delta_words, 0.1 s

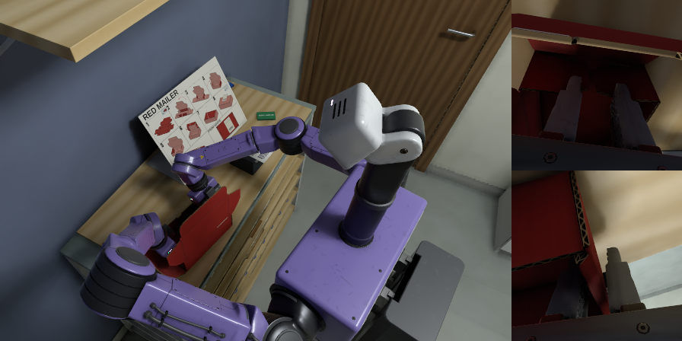R -107 1022 664, 44 87 -22, 61 -11 78, 22. L -245 989 504, 7 97 24, -78 -10 62, 32. Base. Camera 1927, 2 77 64, 100 -2 0

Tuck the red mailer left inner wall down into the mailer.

R right 14 near 12 tipnear 10 cw 2 tipright 12 close 8 L left 1 down 10 tipaway 0 open 1 B500500500
